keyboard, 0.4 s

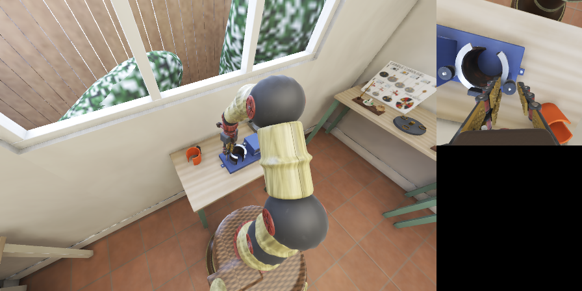R 59 776 540, 0 100 1, -71 1 -71, 34. Camera 923, 0 80 60, 100 0 0

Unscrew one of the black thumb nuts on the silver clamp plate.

> e17 x15
